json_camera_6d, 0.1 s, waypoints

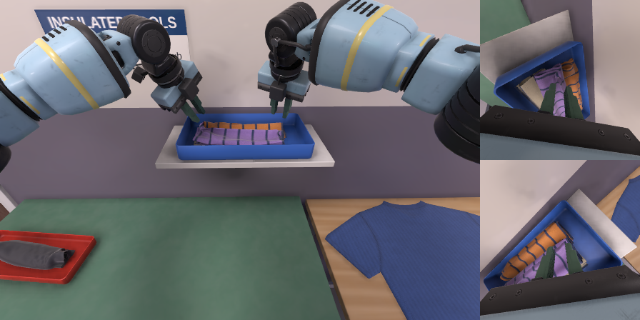R 106 -131 567, 7 49 87, 88 38 -29, 22. L -111 -121 558, 29 46 84, 47 -83 29, 18. Base. Head 0 36. Camera 634, 0 -81 -58
{"right": {"position": [0.106, -0.131, 0.567], "rotation": [0.476, -0.782, 0.404, 0.877, 0.385, -0.288], "gripper": 0.022}, "left": {"position": [-0.111, -0.121, 0.558], "rotation": [-0.831, -0.316, 0.458, 0.474, -0.832, 0.286], "gripper": 0.018}, "base": [0.000, 0.000, 0.000], "head": [0.000, 0.621]}

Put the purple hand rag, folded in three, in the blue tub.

{"right": {"position": [0.106, -0.132, 0.563], "rotation": [0.473, -0.784, 0.403, 0.879, 0.384, -0.284], "gripper": 0.022}, "left": {"position": [-0.112, -0.121, 0.553], "rotation": [-0.833, -0.317, 0.454, 0.472, -0.834, 0.284], "gripper": 0.017}, "base": [0.000, 0.000, 0.000], "head": [0.000, 0.613]}
